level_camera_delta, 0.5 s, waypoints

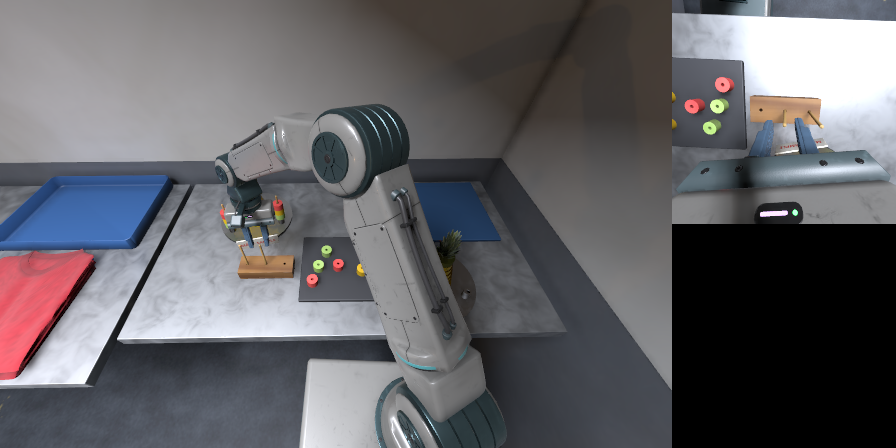R -208 573 446, 2 99 -14, -99 0 -14, 30. Base. Camera 716, 0 75 67, 100 0 0

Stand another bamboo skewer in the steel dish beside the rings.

R501526500499499500499 B500500500
